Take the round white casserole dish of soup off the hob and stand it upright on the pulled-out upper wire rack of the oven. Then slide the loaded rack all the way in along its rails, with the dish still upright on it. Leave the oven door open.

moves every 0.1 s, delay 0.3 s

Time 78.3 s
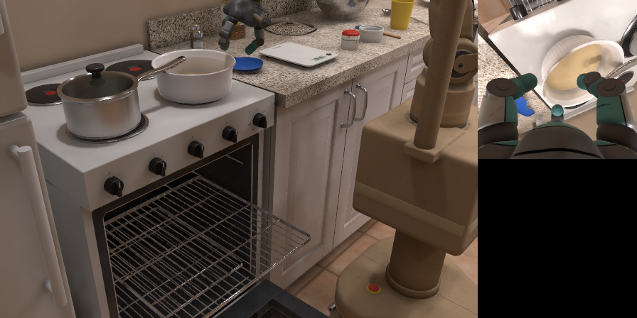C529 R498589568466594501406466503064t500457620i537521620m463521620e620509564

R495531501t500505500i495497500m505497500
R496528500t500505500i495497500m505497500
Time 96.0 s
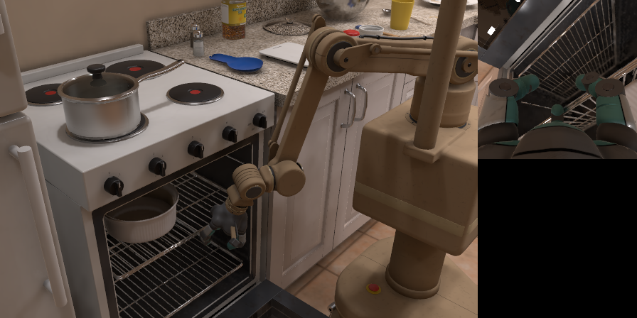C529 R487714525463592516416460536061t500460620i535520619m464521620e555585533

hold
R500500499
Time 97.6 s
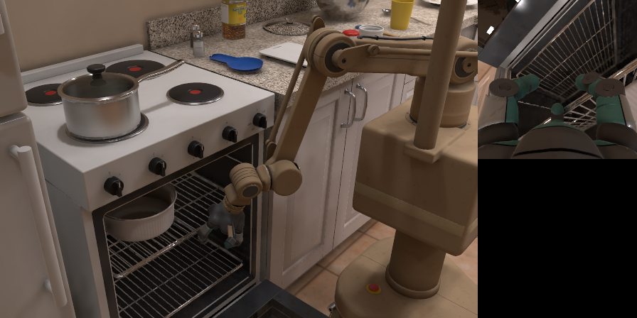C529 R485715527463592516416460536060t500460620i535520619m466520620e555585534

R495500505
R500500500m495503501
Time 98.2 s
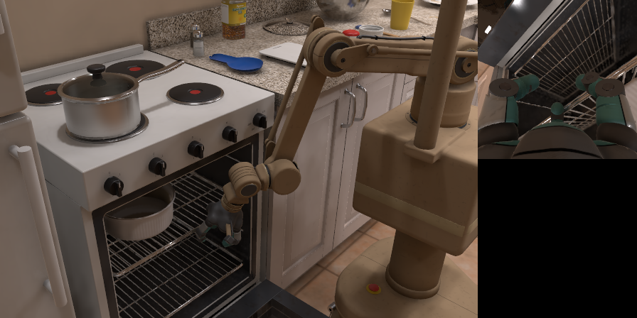C529 R484715528462591516416459536058t500460620i535520619m468519619e555586535

Rm493504501
R501500500
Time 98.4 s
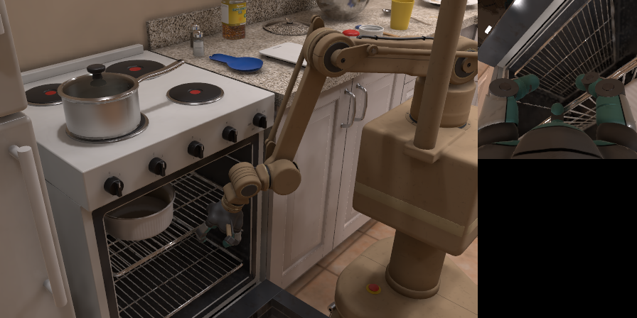C529 R484715528462591516416459536059t500460620i535520619m467519619e554586535

R507499494
R515497486
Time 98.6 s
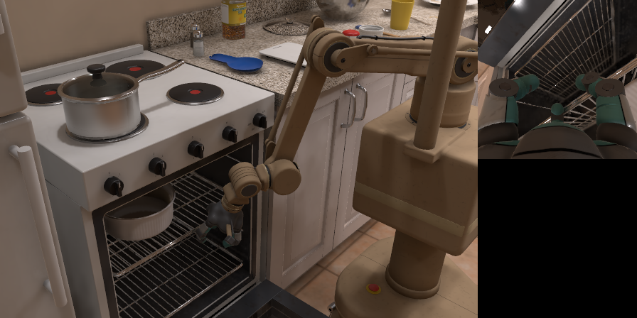C529 R484715527462591516416459535059t500460620i535520619m467519619e554586535

R526494473500500499500m499501500
R533491464m503498500
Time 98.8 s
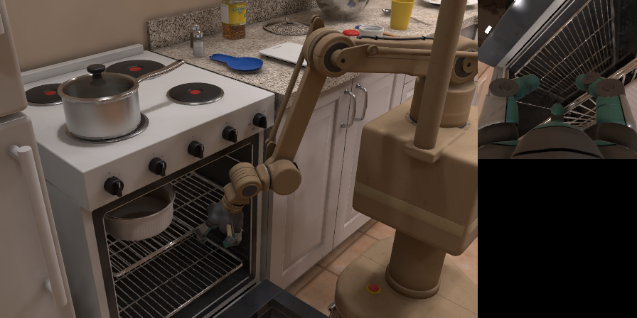C529 R484715527462591516416459535061t500460620i535520619m465520619e555586535

R536487458499500498500
R535483457499500497500
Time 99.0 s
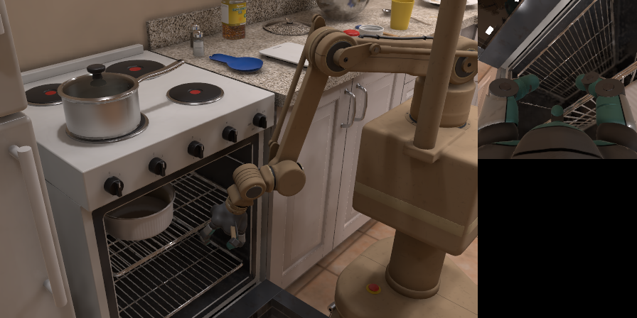C529 R488714524462591516416459535063t500460620i535520619m461522620e555585533

R532480457499500496500
R529480460498500496500
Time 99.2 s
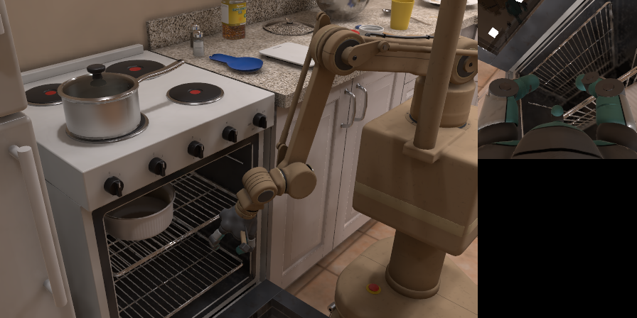C529 R495712515463592516416460535063t500460620i535520619m462522620e558582528

R522484469
R514489480499500498500
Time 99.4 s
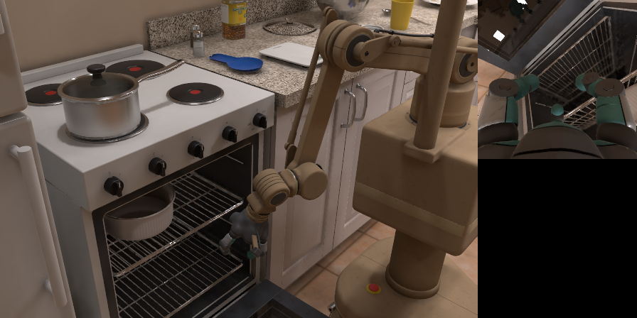C529 R502708506465592515415462535061t500460620i535520619m464521620e562578522

R507494490
R502498497
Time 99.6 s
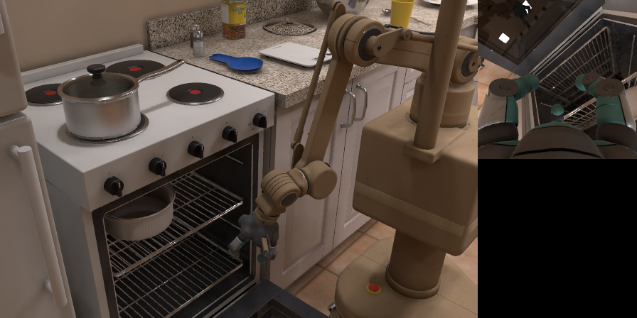C529 R508704498467594514414465536061t500460620i535520619m464521620e566573517

hold
hold
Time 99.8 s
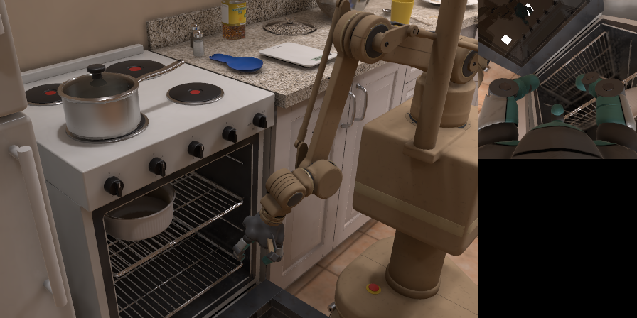C529 R510702495468594513413466536061t500460620i535520619m464521620e568571515

hold
hold
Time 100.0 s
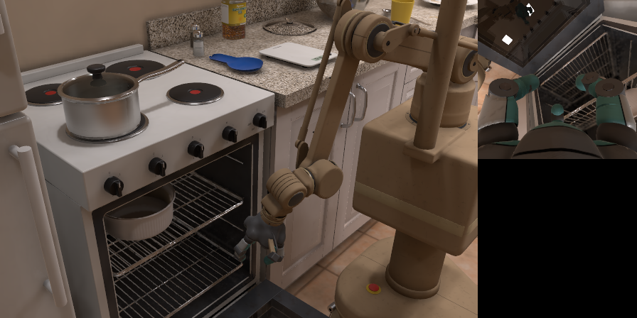C529 R511702494469594513413466536061t500460620i535520619m464521620e568570514

hold
hold
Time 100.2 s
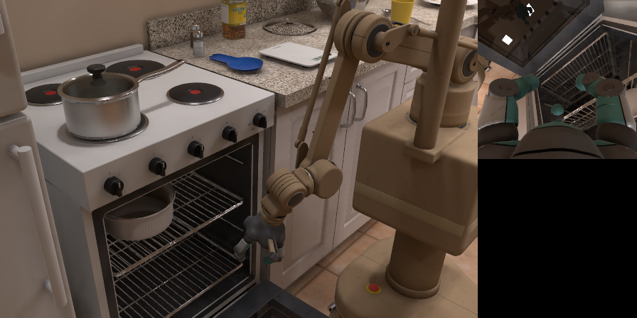C529 R510702494469594513413466536061t500460620i535520619m464521620e568571514

hold
hold
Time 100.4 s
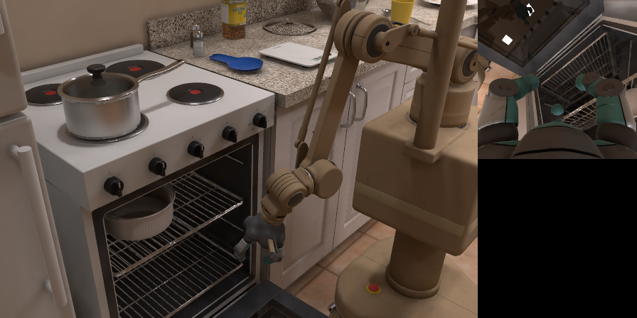C529 R510702494469594513413466536061t500460620i535520619m464521620e568571514

hold
hold
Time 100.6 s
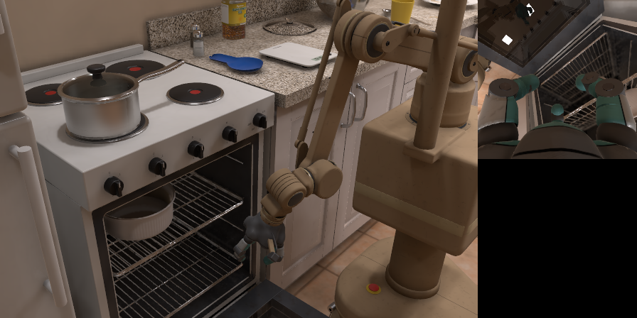C529 R510702494469594513413466536061t500460620i535520619m464521620e568571514

hold
hold
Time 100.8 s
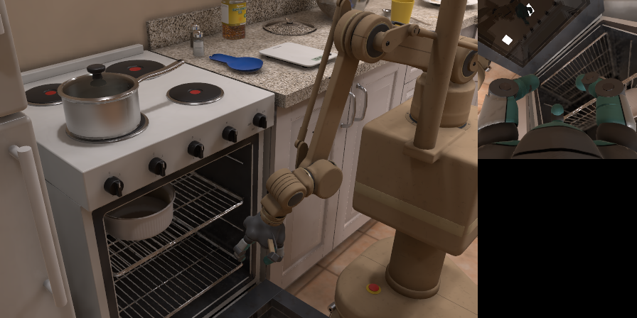C529 R510702494469594513413466536061t500460620i535520619m464521620e568571515

done
